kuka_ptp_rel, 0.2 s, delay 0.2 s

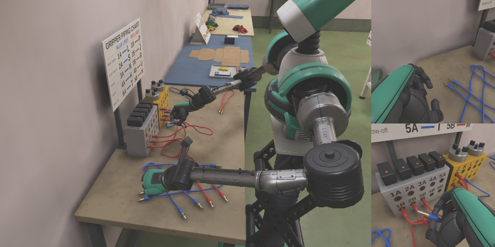R joints 38 36 -60 116 7 -91 122, 481 -89 151, 36 36 -86, 64 -77 -5, 1, tips 17 35 106, 19 56 108, 7 45 63, -10 43 56, -22 42 51. L joints 70 92 -91 111 107 -26 11, 433 322 180, -1 -49 -87, -100 3 -1, 13, tips 18 -27 106, 17 -67 108, 6 -43 74, -10 -40 66, -22 -39 59. Torso joints 391. Base. Camera 237 953 818, 15 -84 -53, -98 -18 0

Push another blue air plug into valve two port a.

R: PTP_REL {A1 1.36, A2 -6.29, A3 0.60, A4 -6.75, A5 -2.26, A6 -6.59, A7 6.25}
R: GRIP(0.0)
L: PTP_REL {A1 0.07, A2 0.08, A3 0.08, A4 0.10, A5 -0.07, A6 -0.11, A7 0.12}
L: GRIP(13.5)
SET_torso({t1 -0.8})
